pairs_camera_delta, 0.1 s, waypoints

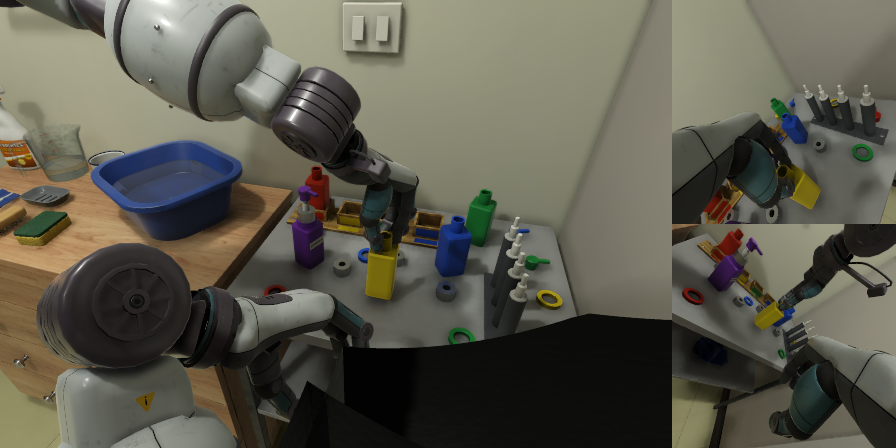R -12 186 429, 37 85 38, 68 -52 52, 50, tips 22 23 154, 30 93 155, 6 93 154. L 81 20 617, 2 83 56, -72 40 -56, 14, tips 22 -38 153, 30 -75 154, 6 -70 154. Base. Camera 1306, -2 -82 -57

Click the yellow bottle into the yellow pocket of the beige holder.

R: position x=+0 y=-1 z=+0 grip=+1 thumb thumb_x=+0 thumb_y=+0 thumb_z=+0 index index_x=+0 index_y=-1 index_z=+0 middle middle_x=+0 middle_y=+0 middle_z=+0 | L: position x=-11 y=-62 z=+33 rotation rx=+0.3 ry=-0.3 rz=-0.2 grip=-14 thumb thumb_x=+1 thumb_y=-15 thumb_z=-4 index index_x=+0 index_y=+10 index_z=-3 middle middle_x=+0 middle_y=+6 middle_z=-2 | base forward=+0 left=+0 turn_left=+0.0
